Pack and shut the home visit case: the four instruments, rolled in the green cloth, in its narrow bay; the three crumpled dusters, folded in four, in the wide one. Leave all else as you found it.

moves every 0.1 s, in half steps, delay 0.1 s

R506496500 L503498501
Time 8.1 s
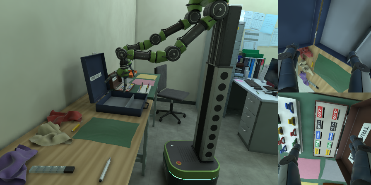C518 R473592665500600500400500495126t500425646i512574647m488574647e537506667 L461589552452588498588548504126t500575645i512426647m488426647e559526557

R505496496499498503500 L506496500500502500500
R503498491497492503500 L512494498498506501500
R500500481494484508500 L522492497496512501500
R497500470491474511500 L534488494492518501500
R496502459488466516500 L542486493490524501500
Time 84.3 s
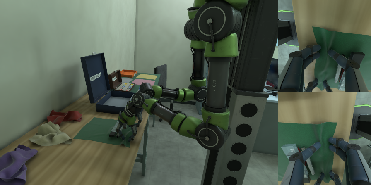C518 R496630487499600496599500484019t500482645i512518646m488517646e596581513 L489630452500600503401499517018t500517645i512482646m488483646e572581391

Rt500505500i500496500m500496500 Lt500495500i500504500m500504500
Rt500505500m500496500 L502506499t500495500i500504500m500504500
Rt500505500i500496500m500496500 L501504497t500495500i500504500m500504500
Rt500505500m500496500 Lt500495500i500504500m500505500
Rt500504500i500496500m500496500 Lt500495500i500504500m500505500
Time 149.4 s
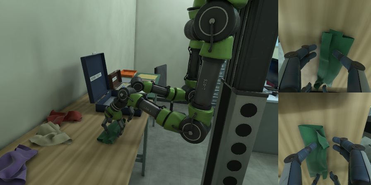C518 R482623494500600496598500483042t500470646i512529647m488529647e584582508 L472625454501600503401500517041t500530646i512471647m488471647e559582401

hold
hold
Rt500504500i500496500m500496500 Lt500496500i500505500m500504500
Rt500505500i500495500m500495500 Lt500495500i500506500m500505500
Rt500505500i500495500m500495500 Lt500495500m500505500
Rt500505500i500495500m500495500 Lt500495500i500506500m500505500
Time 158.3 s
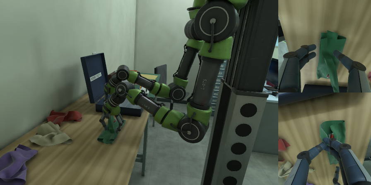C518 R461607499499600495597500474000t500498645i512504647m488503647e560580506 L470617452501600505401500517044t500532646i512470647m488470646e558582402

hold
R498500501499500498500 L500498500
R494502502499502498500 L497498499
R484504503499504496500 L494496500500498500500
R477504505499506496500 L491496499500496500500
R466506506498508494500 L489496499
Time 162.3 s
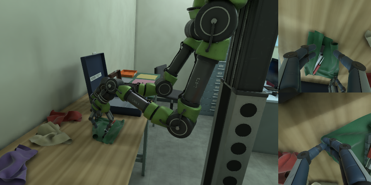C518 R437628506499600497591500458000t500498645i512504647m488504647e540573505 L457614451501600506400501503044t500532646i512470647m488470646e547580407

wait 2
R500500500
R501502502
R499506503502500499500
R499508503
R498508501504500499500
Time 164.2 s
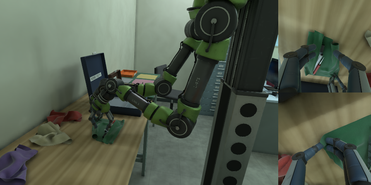C518 R436630506500600499591500458013t500485645i512514646m488515646e539572505 L457614451501600506400501503044t500532646i512470647m488470646e547580407

Rt500493500i500508500m500508500
Ri500502500m500502500
hold
Rt500501500m500499500
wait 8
R502496499t500505500i500496500m500496500 L501500502t500495500i500506500m500505500
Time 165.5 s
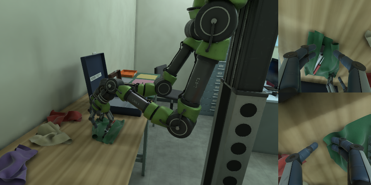C518 R436630506500600499591500458034t500474645i512525646m488525646e539572505 L457614451501600506400501503044t500532646i512470647m488470646e547580407

R502492499 L501500502500502500500
R502484499499500498500i500496500m500496500 L497502503499504498500t500495500
R504478499499498496500t500505500i500496500m500496500 L495504504499506496500t500495500i500506500m500505500
R504470499t500504500i500496500m500496500 L493506504498506494500t500495500i500505500m500505500
R506466498497496497500t500504500i500496500m500496500 L493508504498506492500t500495500i500506500
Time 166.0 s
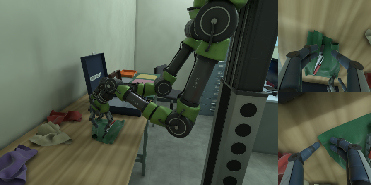C518 R436628506501600498591499459023t500480645i512520646m488520646e539572505 L456614452502600505400502505032t500525646i512477647m488476646e546580408

R510466497497496497500t500505500i500496500m500496500 L491510505498508492500t500495500i500506500m500505500
R515468495496494495500i500496500m500496500 L491508505499508492500t500495500i500506500m500505500
R524474490498492494500t500504500i500496500m500496500 L489508506499508492500t500495500i500506500
R532478488498488494500t500504500i500496500m500496500 L491508505499508492500t500495500i500506500m500505500
R539482483496486495500i500496500m500496500 L489508506498508492500t500495500i500506500m500505500
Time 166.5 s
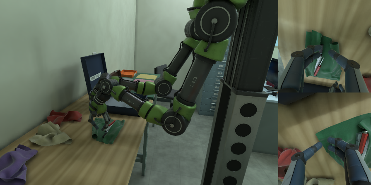C518 R439622505504600497592495462012t500486645i512515646m488515646e539572505 L454616453508600504401508510017t500518646i512485647m488482646e542579410

R541484485496484495500i500496500m500496500 L491508505498508492500t500495500
R543486482496484495500t500506498i500496499m500496499 L492510507498508494500t500495500m500505500
R543488484496484493500t500501500i500498500m500498500 L492510507498508494500t500499500m500501500
R543492482496486493500t500505498i500497499m500496499 L493510504t500495498i500505498m500504499
R543498484498486492500t500498501i500500501m500500501 L495510504499504496500t500499500i500500499m500502500
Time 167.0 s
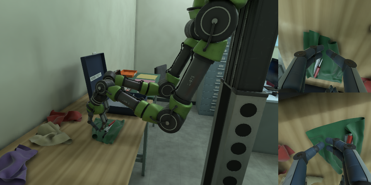C518 R447619502508600495596491473002t500491645i512510646m488510646e544575505 L452618454513599502402513515006t500512646i512490647m488488646e538578412

R541506485498488494500 L497512503
R541512485498488494500 L497512503i500498501
R538516486499490496500 L497512503
R534516489499492496500 L496510501
R527514492499494498500 L498508501
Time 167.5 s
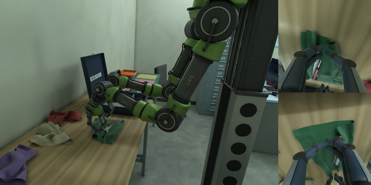C518 R455621499512599494597487481004t500489645i512510647m488510647e550577505 L451621455515599501402514516004t500511646i512490647m488489646e536577412

R519508494499496498500 L500506500
R511506496
hold
hold
hold
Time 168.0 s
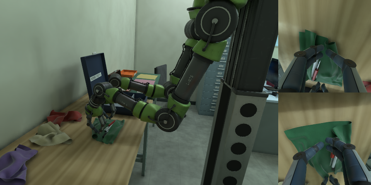C518 R458622498513599494598486483004t500489645i512510647m488510647e553578505 L451622455515599501402514516004t500511646i512490647m488489646e536577413

R502502499 L502502499
R502508499 L502508499
R502516499 L502516499
R503522501 L502522499
R503526501 L502526499
R502526499 L502526499
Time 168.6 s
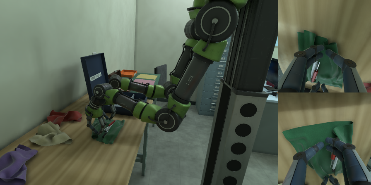C518 R458625498513599494597486483004t500489645i512510647m488510647e553578505 L450624455515599501402514516004t500511646i512490647m488489646e536577412

R502522499 L502522499
R502518499 L502518499
hold
hold
hold
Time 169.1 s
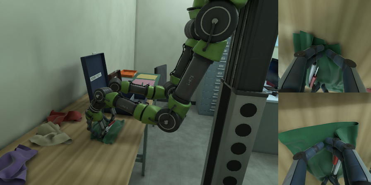C518 R458629498513599494598486483004t500489645i512510647m488510647e554578505 L451629455515599501402514516004t500511646i512490647m488489646e537578412

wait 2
R502500499
L502502499
R502502499
R502504499 L502504499
R504504499 L504506501
R504504499
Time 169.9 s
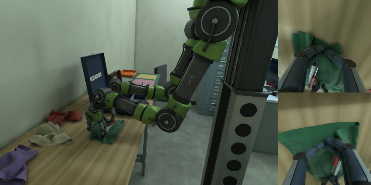C518 R458630498513599494598486483003t500490645i512510647m488510647e554578505 L450629455514599501402514516003t500510645i512490647m488489646e537578412

hold
Rt500499501 L504504499t500502501
hold
Rt500498501
hold
Lt500503501
Rt500493501i500503500m500504500 Lt500508501i500496500m500496500
Rt500483501i500512500m500512500 Lt500518501i500487500m500488500
R506504500t500472500i500520500m500520500 L506502498500500500500t500529500i500479500m500480500
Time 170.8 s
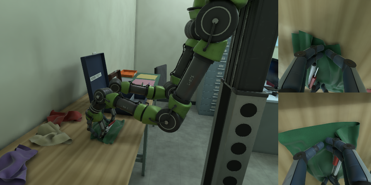C518 R458630498513599494598486483004t500490645i512511647m488510647e554578505 L451630455514599501402514516004t500511645i512490647m488489646e537578412

R506502500501500502500t500468500i500519500m500520500 L508502499501500502500t500532499i500481500m500481500
R508504499t500471499 L510504499t500529499
R510504499501500502500t500477499 L510506499501500502500t500521499
R510504499501498502500 L510504499501500502500
R510502499501498502500t500493500i500498499m500498499 L510504497501500502500t500506500
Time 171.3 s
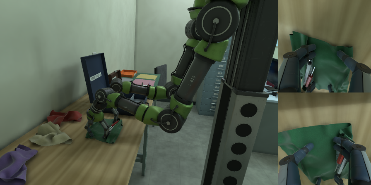C518 R459629497511599495598488483055t500459644i512531647m488531647e555578505 L452629455512599502402512516057t500543643i512469647m488469646e538578412

R510502499501500502500t500512500i500492498m500492498 L510504499501500502500t500501501
R510502499501500502500t500526498i500484496m500484496 L510504499501500502500t500497502
R512502498499500503500t500537492i500477493m500477493 L512502498501500502500t500494502
R512500498499500504500t500502502i500507501m500507501 L514504498501500502500t500492502
R512498498m500514503 L516504497499500503500t500490502
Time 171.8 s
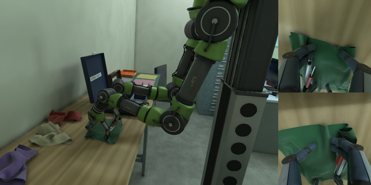C518 R461630497510599495598490483025t500476642i512518643m488518643e558579506 L453629455510599503402509516061t500546645i512468647m488468646e541579410

R512500498501500504500 L513504496499500503500t500490501
R510502499501500504500m500510502 L513504496499500503500t500491501
R510504499501500504500t500496501m500504501 L511504496501500502500t500492500
R510504497 L512504498501500502500t500494500
R510504497501500502500 L512504498
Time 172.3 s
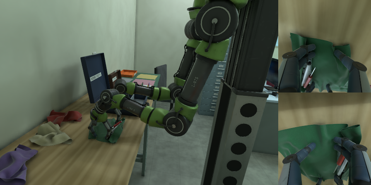C518 R462629497506600495598493483047t500468645i512531646m488532647e562580506 L455629454507600502402506516049t500534646i512468647m488468646e544580409

R510502497t500498500m500501500 L510502499501500502500
hold
Rt500499500 Lt500500499
Rm500501500 L504502499
Rt500501500 Lt500502500
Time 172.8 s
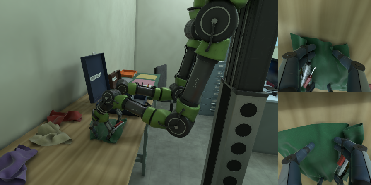C518 R463629497505600496598494483050t500465645i512532646m488532647e563580506 L456629454505600503401505516045t500531646i512468647m488468646e546580408

Lt500502500
Lt500502500m500499501
Lt500502500m500499500
Rt500502500 Lt500502500
R503502501500500500500 Lt500503500
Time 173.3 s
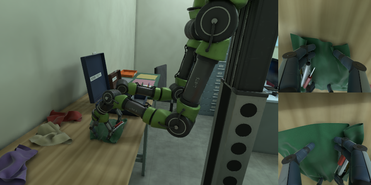C518 R463629497505600496598494483050t500465645i512532646m488533647e564580506 L456629454506600503401505516047t500532645i512468647m488467647e546580408

hold
hold
Rt500501501
Lt500501501
Rm500499500
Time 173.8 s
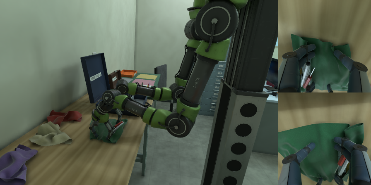C518 R463630497505600496598495483049t500466645i512532646m488533647e564580506 L456629454506600503401505516049t500534645i512468647m488467646e546580408

Rm500499500
Rt500501500
hold
hold
hold
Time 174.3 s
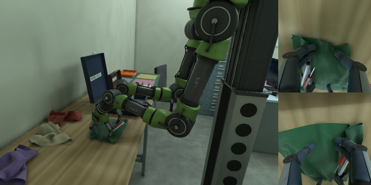C518 R463629497505600496598495483048t500467646i512532646m488532647e564580506 L456629454505600503401505516049t500534646i512468647m488467646e546580408

Rt500500499
Rt500497499i500504500m500504500 Lt500506500i500496500m500496500
R502500499t500493499i500506500m500506500 L502498499t500508500i500494500m500495500
R502494499t500492500 L500494500t500509500
R500486500500500500500t500493500 L500486500t500507500
R498478501 L497478499500502500500
R496470501501500502500t500500501 L497470499t500499500
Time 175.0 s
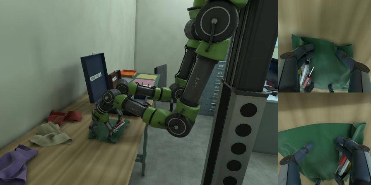C518 R463629497505600496598494483060t500460645i512537646m488537647e564580506 L456629454506600503401505516062t500542646i512463647m488463646e546580408

R498464501t500502500 L497466499501502502500t500497500
R503462501501500504500 L501462497501500502500t500496500
R509462501499502504500 L508462498501498504500
R519464500 L517464495
R529466499499504504500 L529464493501496504500
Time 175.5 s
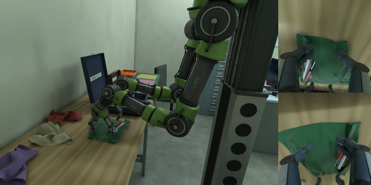C518 R463623497503600496598496483060t500461645i512537646m488538647e564580506 L456622454505600503402504517060t500540646i512462647m488463646e546580408

R541466497499506504500 L539466490501494504500
R547466498499508504500 L544466488501492504500
R552468498499510503500 L548468487501490504500
R554472498499510503500 L550472486501490502500
R555478495501512502500 L554478485501488502500
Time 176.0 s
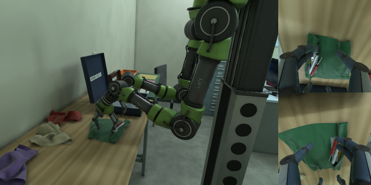C518 R471615497500600495598499478059t500461645i512537646m488538647e573582507 L464615452501600504401501512060t500539646i512462647m488463646e553581404

R557486494501514502500 L554484485501486502500
R554490493500514500500 L553492487500486500500
R549496495500514500500 L547496489500486500500
R539498496500510500500 L537498492500488500500
R527500498500508500500 L527500493
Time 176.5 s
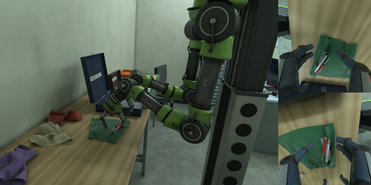C518 R482613496498600495595500469059t500461645i512537646m488538647e582582508 L474613449500600505400500503060t500539646i512462647m488463646e561582400

hold
L508500498
R504500499
hold
hold
hold
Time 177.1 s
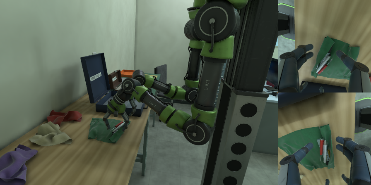C518 R484613496498600495594500467059t500461645i512537646m488538647e583582508 L476613448500600505400500500060t500539646i512462647m488463646e562582399

R501500496t500504500i500496500m500496500 Lt500496500i500504500m500504500
R498500492500498500500t500505500m500495500 L501500497t500488500i500512500m500512500
R493502483502496499500i500495500 L498500494t500488500i500512500
R486504477502494499500t500505500i500496500m500495500 L495500491500502500500t500488500i500512500m500512500
R482506470504494499500t500504500i500496500m500495500 L494500487t500496499i500503499m500503500
R478508465502492499500t500508499i500495500m500494499 L491500486500504500500t500486496i500511497m500510498
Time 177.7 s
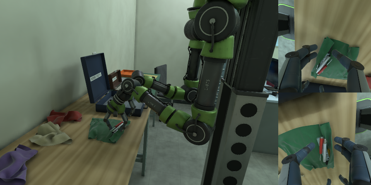C518 R483614493499600496595500469049t500467645i512532646m488532647e582582508 L476613448500600505400500501034t500526646i512475647m488475646e562582399

R477510461504492499500t500502500i500498500m500498500 L491500486500504500500t500498500i500501500m500501500
R477508461502490499500t500508499i500494499m500494499 L491500486500504500500t500488497i500509498m500509498
R477508461504490499500t500498501i500500501m500501501 L491500486500504500500t500503502i500500501m500500501
R477508461502490499500 L491500486500504500500t500494499i500505499m500505499
R477510461504490501500i500502501 L493500485500504500500t500505502i500498501m500498501
